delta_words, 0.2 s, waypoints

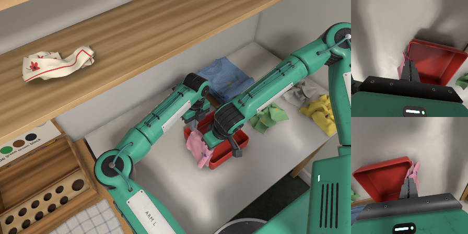R 82 807 433, -19 98 7, -82 -12 -56, 2. L 18 808 523, -5 99 -14, 81 12 57, 3. Base. Camera 938, -5 81 58, 100 7 0

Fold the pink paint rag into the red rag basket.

R right 23 down 17 away 18 tipaway 1 tipright 1 close 2 L right 22 down 18 away 17 tipaway 1 tipright 1 close 2 B500500500
